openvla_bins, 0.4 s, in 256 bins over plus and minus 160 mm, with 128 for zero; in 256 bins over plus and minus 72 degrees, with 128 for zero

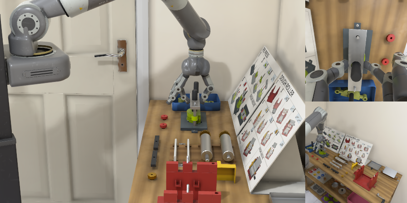R 169 -11 2045, 0 95 32, -100 -2 6, 33, tips 0 -30 176, 30 102 174, 0 26 178, -30 96 176. Base. Camera 1551, 0 -95 -32

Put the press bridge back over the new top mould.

128 128 128 128 128 128 72 128 121 129 128 131 126 128 136 129 128 134 124 128 128 128
